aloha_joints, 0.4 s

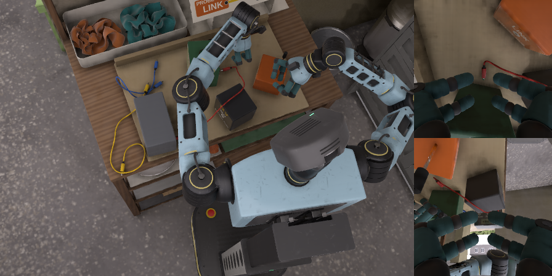R joints 60 53 -51 122 100 -75 -117, 400 -63 1076, 0 64 -77, -100 0 0, 11, tips 19 -14 109, 19 14 109, -19 14 109, -19 -14 109. L joints 80 2 -72 51 -109 98 -122, 572 20 988, -1 1 -100, -98 -21 1, 23, tips 19 20 109, 19 -19 109, -19 -20 109, -19 20 110. Torso joints 729. Base. Camera -154 327 2285, 31 -11 -94, -16 -99 7
[1.403, 0.040, -1.258, 0.897, -1.895, 1.709, -2.121, 0.21, 0.019, 0.020, 0.109, 0.019, -0.019, 0.109, -0.019, -0.020, 0.109, -0.019, 0.020, 0.110, 1.043, 0.922, -0.887, 2.137, 1.745, -1.317, -2.048, 0.10, 0.019, -0.014, 0.109, 0.019, 0.014, 0.109, -0.019, 0.014, 0.109, -0.019, -0.014, 0.109, 0.729, 0.000, 0.000, 0.000]

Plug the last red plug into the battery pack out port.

[1.331, 0.043, -1.298, 0.889, -1.925, 1.617, -2.127, 0.21, 0.019, 0.020, 0.109, 0.019, -0.020, 0.110, -0.019, -0.020, 0.109, -0.019, 0.020, 0.109, 1.042, 0.922, -0.887, 2.137, 1.745, -1.316, -2.049, 0.10, 0.019, -0.014, 0.109, 0.019, 0.014, 0.109, -0.019, 0.014, 0.109, -0.019, -0.014, 0.109, 0.729, 0.000, 0.000, 0.000]
